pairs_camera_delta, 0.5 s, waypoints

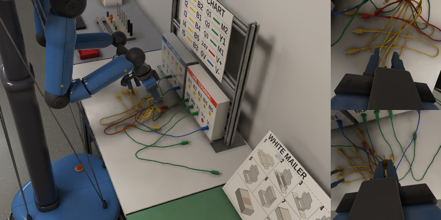R -40 -61 1613, 32 62 72, 38 61 -69, 11. L -147 -116 1811, 30 93 19, -80 36 -48, 32. Base. Camera 1182, 5 -76 -65

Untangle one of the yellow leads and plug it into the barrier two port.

R: position x=+0 y=+0 z=+0 grip=-11 | L: position x=+12 y=+54 z=-26 rotation rx=-1.7 ry=+7.8 rz=+5.7 | base forward=+0 left=+0 turn_left=+0.0
